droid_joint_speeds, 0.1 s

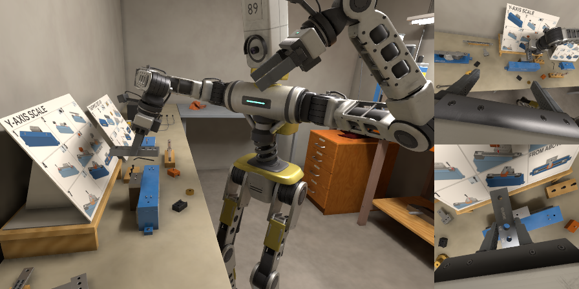R joints 102 37 -95 102 -99 97 109, 485 -188 213, 24 -25 -94, -71 -70 0, 34. L joints 92 57 -41 105 -71 90 6, 425 186 451, 41 -62 -67, -79 -60 8, 110. Torso joints 447. Base. Camera 891 454 480, -74 -59 -32, -64 77 5

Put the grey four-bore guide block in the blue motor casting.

[0.01, 0.03, 0.00, 0.01, 0.00, 0.00, -0.02, 1.00, 0.00, -0.01, 0.00, 0.00, -0.01, 0.00, 0.00, 0.00, 0.000, 0.000, 0.000, -0.63]
